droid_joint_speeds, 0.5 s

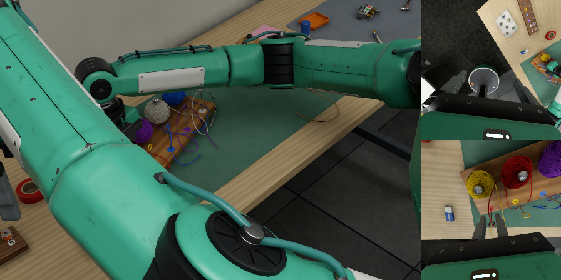R joints 53 49 -46 81 73 -105 57, 623 -408 888, -14 10 -98, -56 -83 0, 22. L joints 122 5 -104 60 -57 98 -127, 650 -17 1258, 0 0 -100, 0 -100 0, 110. Torso joints 638. Camera 395 514 1763, 5 -75 -66, -100 -1 -5

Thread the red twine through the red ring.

[-0.11, 0.11, -0.03, 0.35, -0.16, 0.15, 0.03, 0.80, 0.00, 0.00, 0.00, -0.01, 0.00, 0.00, -0.01, 0.00, 0.000]
